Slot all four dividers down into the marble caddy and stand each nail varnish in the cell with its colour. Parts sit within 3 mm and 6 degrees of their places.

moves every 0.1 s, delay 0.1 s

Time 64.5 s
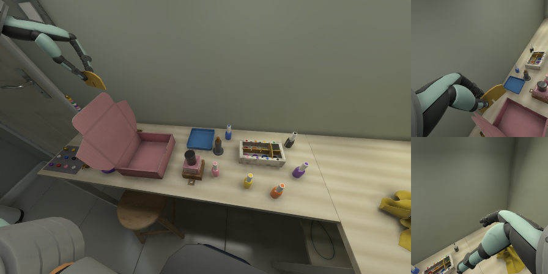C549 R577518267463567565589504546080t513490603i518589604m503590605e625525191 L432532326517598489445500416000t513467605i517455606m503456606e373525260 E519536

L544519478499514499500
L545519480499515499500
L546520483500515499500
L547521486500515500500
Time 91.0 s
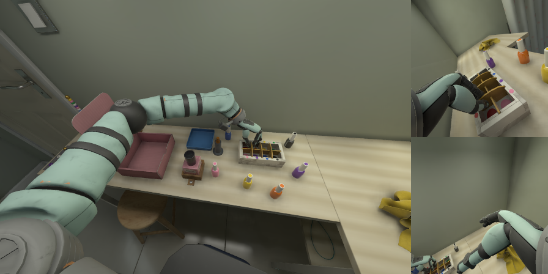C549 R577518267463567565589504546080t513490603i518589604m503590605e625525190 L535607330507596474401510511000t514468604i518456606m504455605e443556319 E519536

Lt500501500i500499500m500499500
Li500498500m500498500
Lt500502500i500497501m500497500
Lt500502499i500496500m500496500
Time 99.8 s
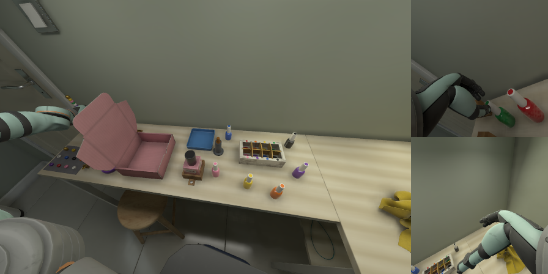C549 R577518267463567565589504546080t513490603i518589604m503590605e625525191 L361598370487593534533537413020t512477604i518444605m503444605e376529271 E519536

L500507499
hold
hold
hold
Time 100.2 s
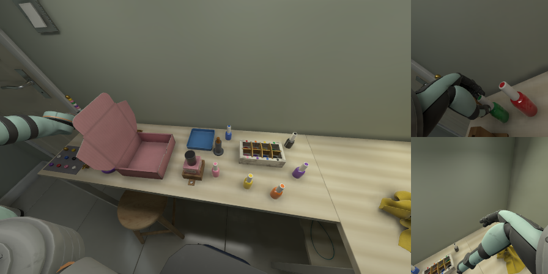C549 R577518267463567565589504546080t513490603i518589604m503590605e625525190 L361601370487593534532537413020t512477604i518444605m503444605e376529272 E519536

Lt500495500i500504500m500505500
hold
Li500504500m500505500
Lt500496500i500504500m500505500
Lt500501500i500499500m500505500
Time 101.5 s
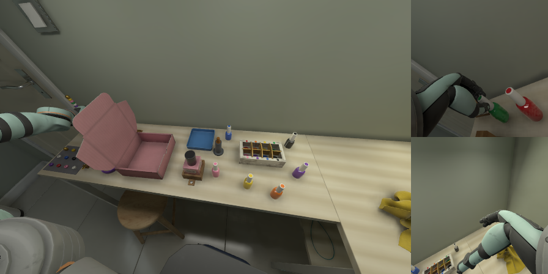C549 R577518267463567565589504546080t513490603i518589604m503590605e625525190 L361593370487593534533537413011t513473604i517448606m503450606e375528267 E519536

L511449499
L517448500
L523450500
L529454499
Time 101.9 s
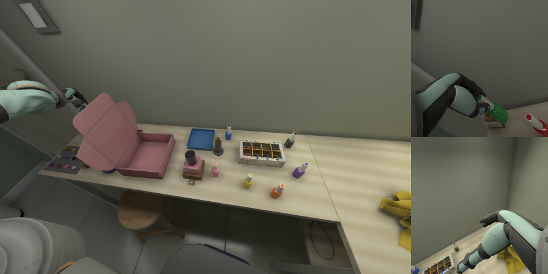C549 R577518267463567565589504546080t513490603i518589604m503590605e625525191 L366571370487593534533537413011t513473604i517448606m503451606e374526261 E519536

L534458499500501500500
L539463498
L544468498500501500500
L547471497500502500500
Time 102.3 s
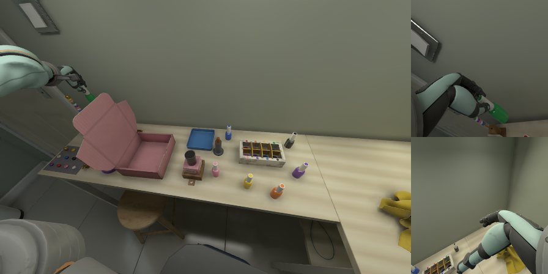C549 R577518267463567565589504546080t513490603i518589604m503590605e625525191 L380556370487593534532537412011t513473604i517448606m503451606e374525262 E519536

L547472496
L547473496500502500500
L548477496500503499500
L550483494499504499500
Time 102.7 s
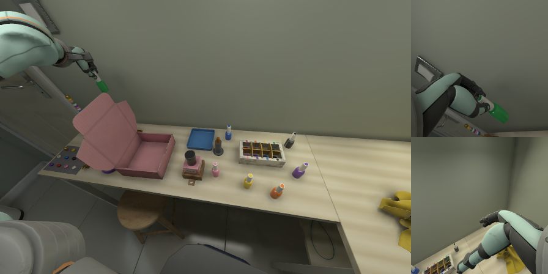C549 R577518267463567565589504546080t513490603i518589604m503590605e625525191 L401544369488593535529537412011t513473604i517448606m503451606e376524268 E519536

L552490493499504500500t499496499
L553498493500504500500
L552503492500505500500
L551508491499506500500e516495522
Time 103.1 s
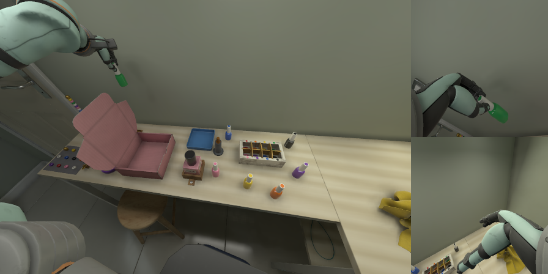C549 R577518267463567565589504546080t513490603i518589604m503590605e625525191 L424540367490593535524536410011t512473604i517449606m503451606e381522278 E519536

L551511490499506499500e517495522
L550512489500506499500e519496523
L550514489500507500500e520496523
L550514488499508500500
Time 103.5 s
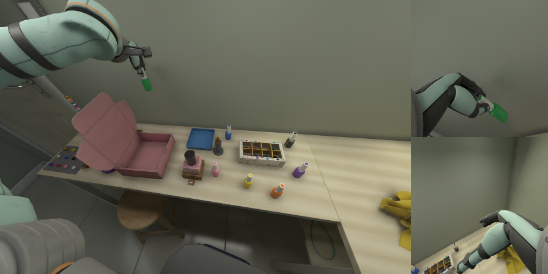C549 R577518267463567565589504546080t513490603i518589604m503590605e625525190 L449546363494594535515535408011t512473604i517449606m503451606e391520290 E519536

L549513488499509499500
L549513487499509499500
L549513486499509500500
L549513486499510500500
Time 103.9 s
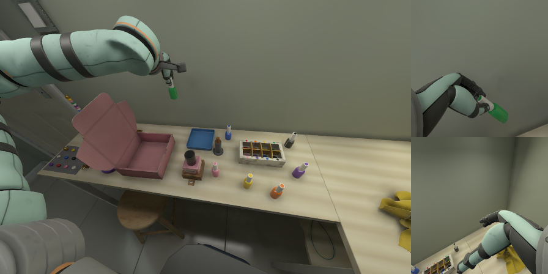C549 R577518267463567565589504546080t513490603i518589604m503590605e625525190 L472552357499594534503534406011t512473604i517449606m503451606e402519301 E519536

L548513485499511499500
L548513484499511499500e530502518
L548512483499512500500e533502517
L547512483499513500500e534506516
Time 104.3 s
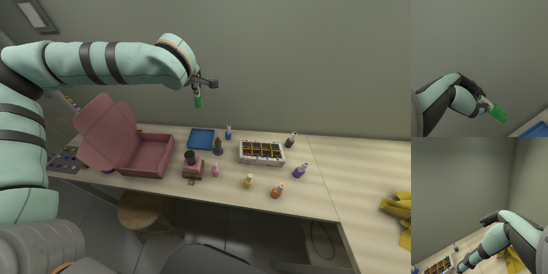C549 R577518267463567565589504546080t513490603i518589604m503590605e625525190 L491558352503594533490533406011t512473604i517449606m503451606e412520307 E519536

L547513482499513499500e532507514
L547514481499514499500
L546513481499514500500
L546512481499515500500
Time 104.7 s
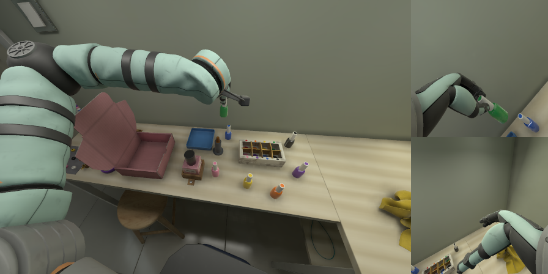C549 R577517266463567565589504546080t513490603i518589604m503590605e625525190 L515565343510595529469531410011t512473604i517449606m503451606e430523315 E519536

L546512480499516500500
L546512479499516500500
L545513479499516500500e532513504
L543513479499517500500e531514502
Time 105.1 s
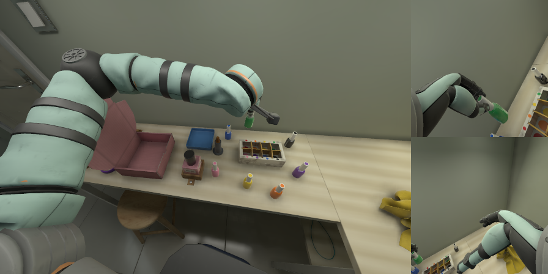C549 R577517266463567565589504546080t513490603i518589604m503590605e624525190 L536571334515596524448529419011t512473604i517449606m503451606e445528317 E519536

L541512480499516499500e528515501
L533513484499514499500
L521516489500510500500
L511517494500506500500
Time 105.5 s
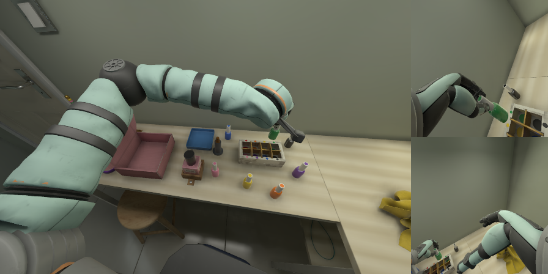C549 R577518267463567565589504546080t513490603i518589604m503590605e624525190 L553578327519596519432527432011t512473604i517449606m503451606e456535318 E519536

L504514497
L499508499
L498503499500500499500
hold
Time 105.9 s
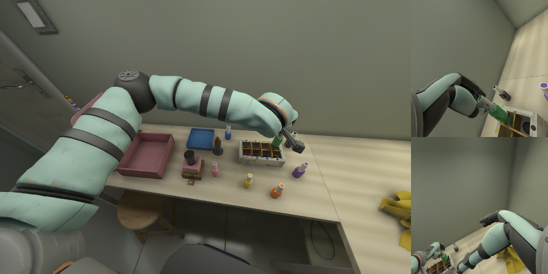C549 R577518266463567565589504546080t513490603i518589604m503590605e624525190 L555584326520596518429527435011t512473604i517449606m503451606e457538318 E519536

hold
Lt501496500m500501499
hold
hold
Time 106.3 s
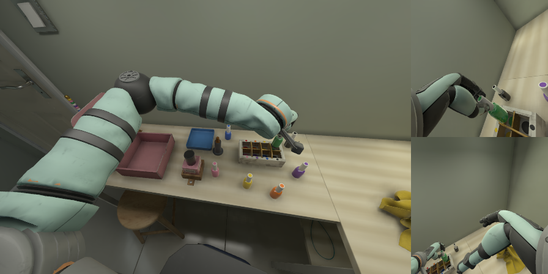C549 R577518267463567565589504546080t513490603i518589604m503590605e624525190 L555584326520596518430527435011t512473605i517449606m503451605e457538318 E519536

hold
hold
L498498500
hold
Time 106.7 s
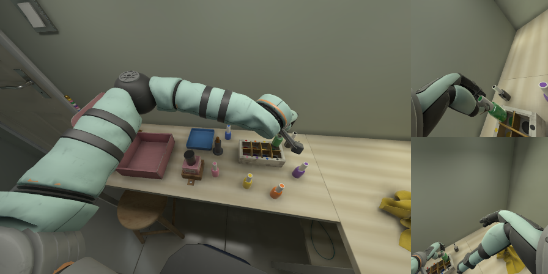C549 R577518267463567565589504546080t513490603i518589604m503590605e624525190 L555584326520596518430527434010t512473605i517449606m503451605e457538318 E519536

hold
hold
hold
hold
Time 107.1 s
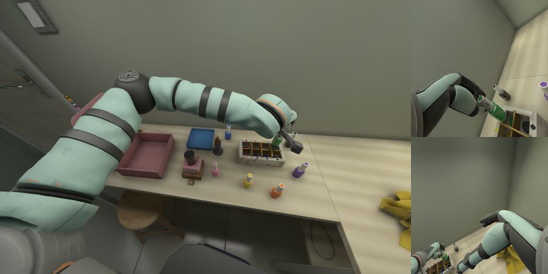C549 R577518267463567565589504546080t513490603i518589604m503590605e624525190 L555584326520596518430527434010t512473605i517449606m503451605e457538318 E519536

hold
L498500500499500499500
L498502501498500498500
L499504501498500498500
L499505501498500498500
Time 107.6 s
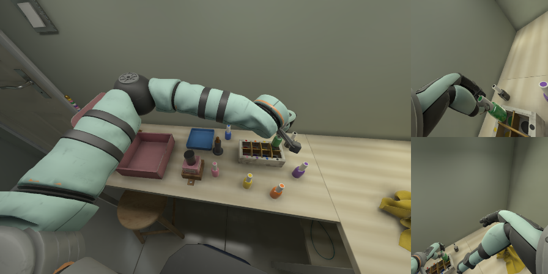C549 R577518267463567565588504546080t513490603i518589604m503590605e624525190 L555586326522596516430527434010t512473605i517449606m503451605e456540318 E519536

L499507500
L498510499
L498513499
L499515499
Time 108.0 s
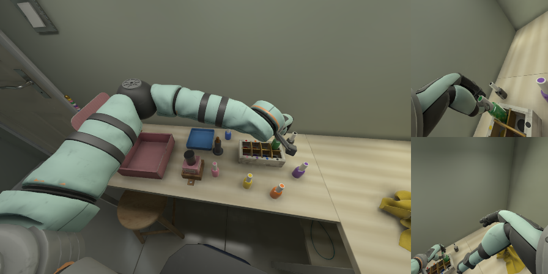C549 R577518267463567565589504546080t513490603i518589604m503590605e624525190 L555591326523596515430527434010t512473605i517449606m503451605e455544319 E519536

L499513499
L499509499
hold
hold
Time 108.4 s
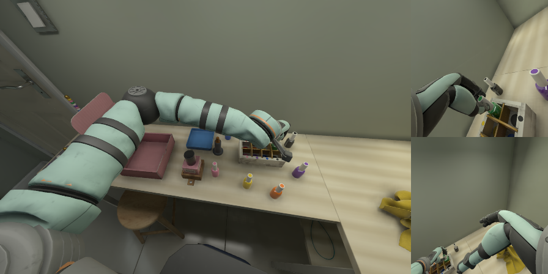C549 R577518266463567565589504546080t513490603i518589604m503590605e624525190 L555596326523596515430527434010t512473605i517449606m503450605e456548318 E519536

hold
L499499500t500497499i500502499
Lt500499500i500501500m500501500
Lt500501500i500499500m500499500
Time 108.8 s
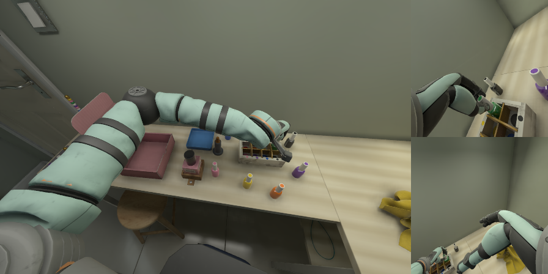C549 R577518267463567565589504546080t513490603i518589604m503590605e624525190 L555596326523596515430527434011t512473605i517448606m503450605e456548318 E519536

Lt500502500i500499500m500498500
Lt500502500i500498500m500498500
Lt500503500i500497500m500497500
Lt500504500i500496500m500496500
Li500498500m500496500
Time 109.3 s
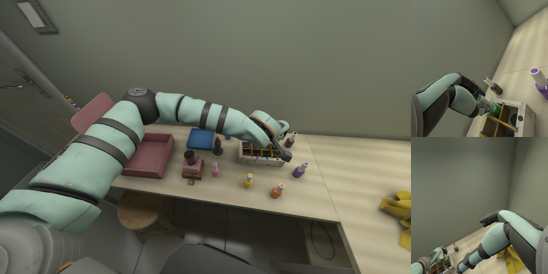C549 R577518267463567565588504546080t513490603i518589604m503590605e624525190 L555596326523596515430527434018t512476605i517445606m503447605e456548318 E519536

Lt501501500
hold
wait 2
L499490499e500492500
L498481499e499486500
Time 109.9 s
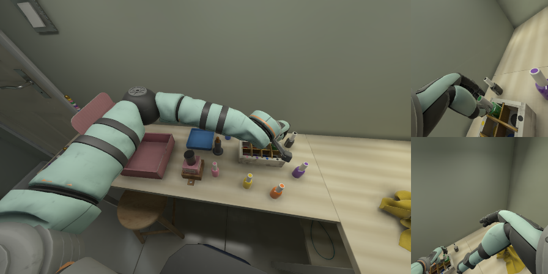C549 R577518267463567565588504546080t513490603i518589604m503590605e624525190 L555594326523596515430527434021t513477605i517444606m503444605e456546318 E519536

L498476497500501500500e498485500
L498475494500502500500e498485499
L495482486501505499500e495490500
L492491477502509499500
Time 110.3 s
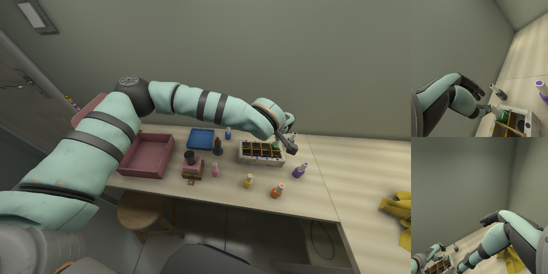C549 R577518267463567565589504546080t513490603i518589604m503590605e624525190 L554586324524596515428528437021t513477605i517444606m503444605e454540319 E519536

L490498468502513500500
L489501462502516500500
L488503458502517499500
L488503458501516499500
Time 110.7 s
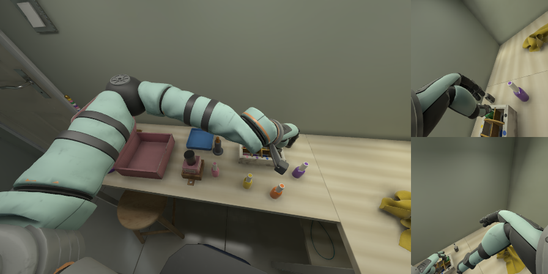C549 R577518267463567565588504546080t513490603i518589604m503590605e624525190 L550586308528595512416531455021t513477605i517444606m503444605e449541319 E519536

L488503460501516499500e494503500
L489504463501515499500
L491507469501512500500
L493509476501510500500
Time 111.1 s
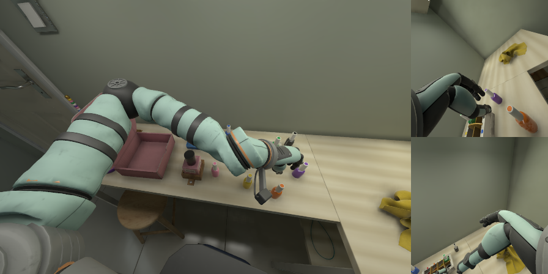C549 R577518267463567565588504546080t513490603i518589604m503590605e625525190 L546588292531595508409532475021t513477605i517444606m503444605e447544319 E519536

L495508484501507499500
L496506490500504499500
L497503495
hold
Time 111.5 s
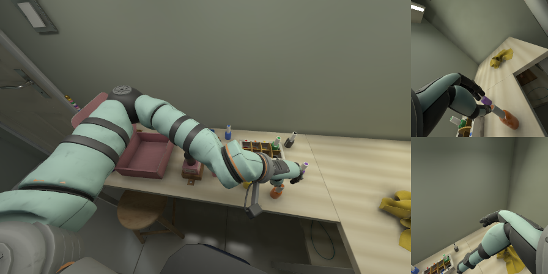C549 R577518267463567565588504546080t513490603i518589604m503590605e625525190 L545592287533594506408533482021t513477605i517444606m503444605e447547319 E519536

L499499499
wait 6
L499505500
L499512500500500501500
L498514500
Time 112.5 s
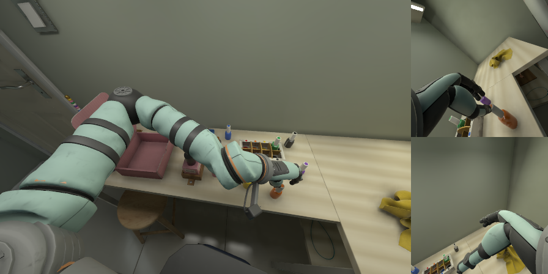C549 R577518267463567565589504546080t513490603i518589604m503590605e625525190 L545594287532594506407533482021t513477605i517444606m503444605e447550320 E519536

L498514500
L499511499
L499507499
L499503499
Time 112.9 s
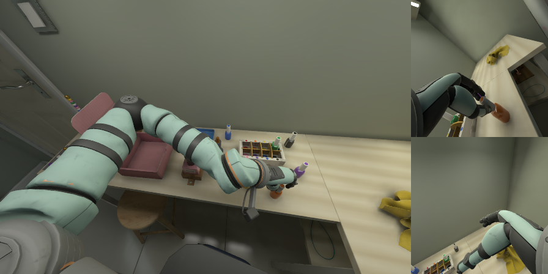C549 R577518267463567565589504546080t513490603i518589604m503590605e625525190 L545600287532595506407532482021t513477605i517444606m503444605e447554319 E519536

hold
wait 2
Lt500493500i500506500m500505500
hold
Lt500493500i500506500m500505500
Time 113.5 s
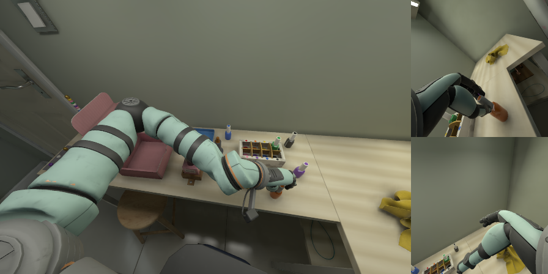C549 R577518267463567565589504546080t513490603i518589604m503590605e625525190 L545600287532595506407532482015t513474605i517447606m503446605e447555319 E519536

Lt500497500i500502500m500505500
Lt500499499i500501499m500503500
Lt500493498i500505498m501501499
L499494500
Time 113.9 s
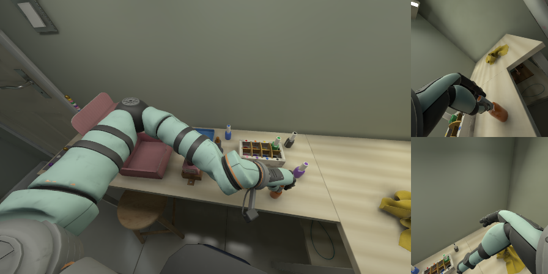C549 R577518267463567565589504546080t513490603i518589604m503590605e625525190 L545600287532595506407532482011t513473605i518449606m503450606e447555319 E519536

L499486500e500486501
L498477501t501493498e499478501
L497470505500498500500m500502499e497473500
L497467515500495500500e493470500
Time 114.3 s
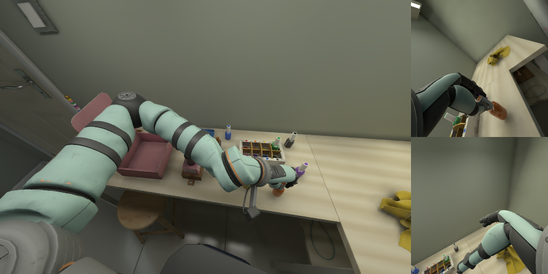C549 R577518267463567565589504546080t513490603i518589604m503590605e625525190 L545594288532595506407532481010t512472605i518449605m504449605e446546319 E519536

L495467527500492501500
L493470536500489502500
L493472540499488502500
L493479542499487502500
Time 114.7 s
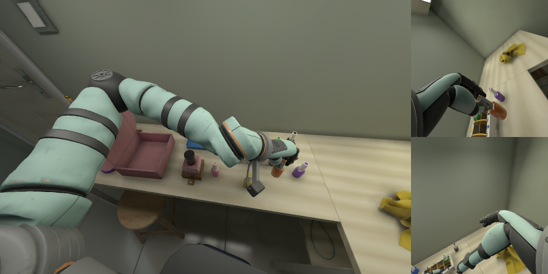C549 R577517267463567565588504546080t513490603i518589604m503590605e625525190 L543580301529595510410530469010t513472605i518449605m504449605e440533318 E519536

L492490545500486502500
L492498545500486502500
L493502541499487502500
L494506532499490502500
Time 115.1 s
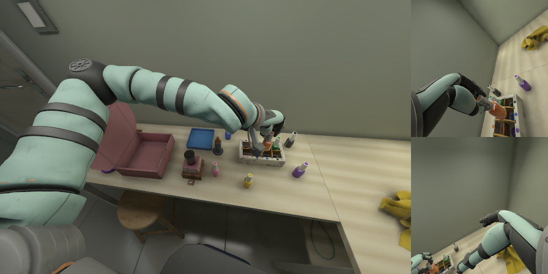C549 R577518267463567565588504546080t513490603i518589604m503590605e625525190 L540577321523596514417527450010t513472605i518449605m504449605e437531318 E519536

L496512520500494501500e501506501
L497514511501496500500
L498512504
L499508500500500500500
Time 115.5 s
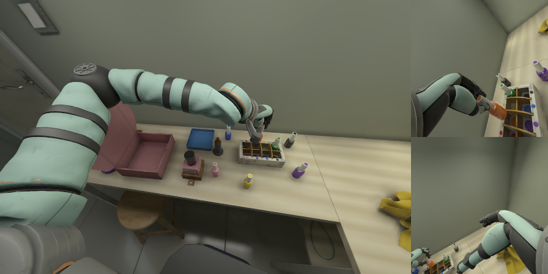C549 R577518267463567565589504546080t513490603i518589604m503590605e625525190 L538583329520597515422525443010t513472605i518449605m504449605e438535318 E519536

L499502499
hold
hold
hold
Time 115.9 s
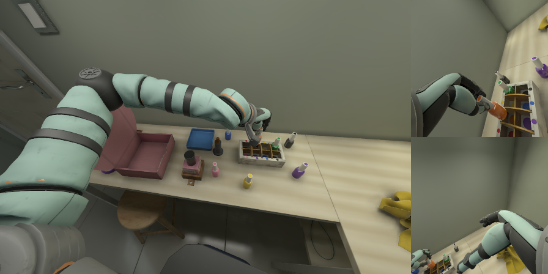C549 R577518267463567565589504546080t513490603i518589604m503590605e625525190 L538585329520597515422525443010t513472605i518449605m504449605e438536319 E519536

hold
L499499499t502493498
hold
hold
hold
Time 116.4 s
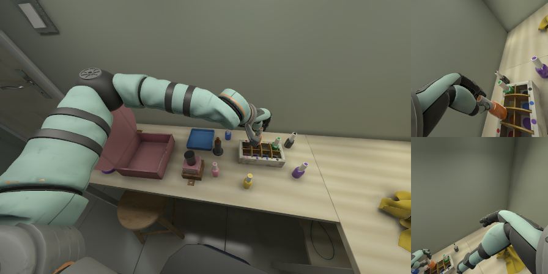C549 R577518267463567565589504546080t513490603i518589604m503590605e625525190 L538585329520597515422525443010t513472605i518449605m504449605e438536318 E519536

L500503499
L500508498
L499510498
L499511499
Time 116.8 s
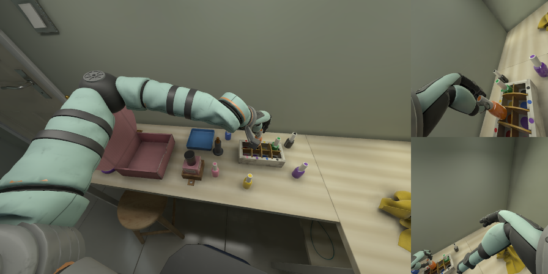C549 R577518267463567565589504546080t513490603i518589604m503590605e625525190 L539588329520597515422525443010t513472605i518449605m504449605e438538319 E519536

L499513499
L499515499
L499513499
L499510499
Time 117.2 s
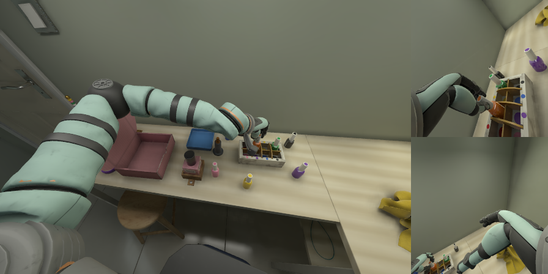C549 R577518267463567565589504546080t513490603i518589604m503590605e625525190 L539594329520597515422525443010t513472605i518449605m504449605e439542319 E519536

L499504499
L499500499
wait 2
Lt500497500i500502500m500501500
Lt500501500i500501500m500501500
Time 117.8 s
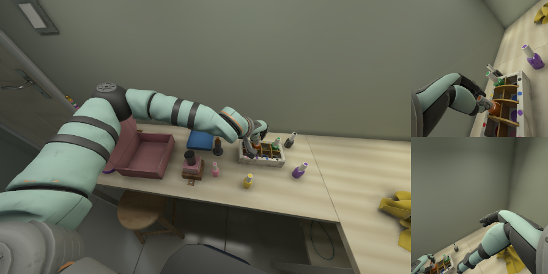C549 R577518267463567565589504546080t513490603i518589604m503590605e625525190 L539596329520597515422525443010t513472605i518449606m504449605e439544319 E519536

Li500499500m500499500
Lt500502500i500498500m500498500
Lt500502500i500497500m500497500
Lt500503500i500497500m500497500
Lt500504500i500497500m500496500
Lt500503499m500498500
hold
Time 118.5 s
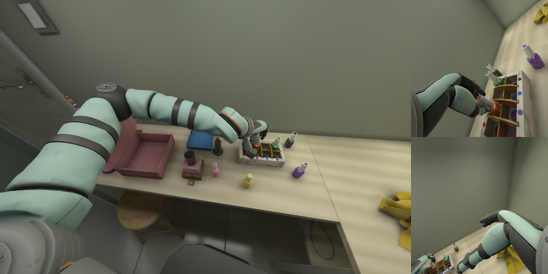C549 R577518267463567565589504546080t513490603i518589604m503590605e625525190 L539597329520597515422525443019t513476605i518444606m504445605e439544319 E519536

hold
hold
hold
L499489500
L498479500
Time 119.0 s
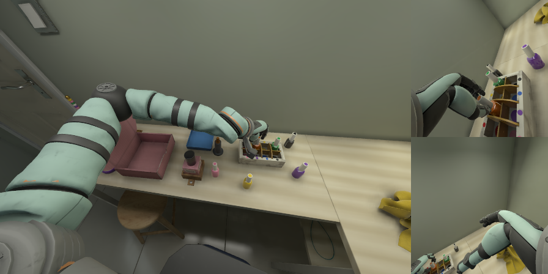C549 R577518267463567565589504546080t513490603i518589604m503590605e625525190 L539597329520597515422525443021t513477604i518444606m504444605e439544319 E519536

L498471499500499500500e499477498
L495465500
L485463503501497499500
L473464505501494499500
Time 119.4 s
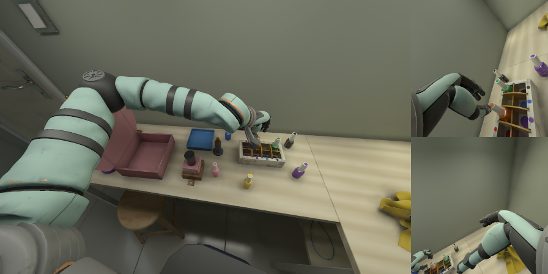C549 R577518267463567565589504546080t513490603i518589604m503590605e625525191 L537583329520597515422525442021t513477604i518444606m504444605e435533318 E519536

L461468508500492500500
L455472510500491500500
L452476511500490499500
L451479511501490499500
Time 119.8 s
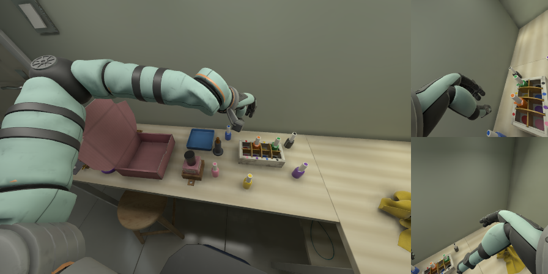C549 R577518267463567565588504546080t513490603i518589604m503590605e625525190 L523571333520596518429527435021t513477604i518444606m504444605e423527314 E519536

L450480511501490500500
L450479511500489500500
L450479511500489500500
L450480512501489500500
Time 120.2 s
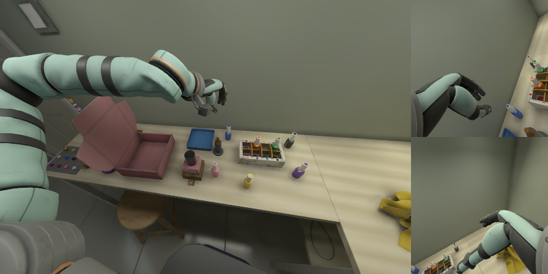C549 R577518267463567565588504546080t513490603i518589604m503590605e625525191 L499561339518596522442528423021t513477604i518444606m504444605e401522301 E519536

L450480512501489500500
L451479511501490500500
L451479511501490500500
L451480511500489500500
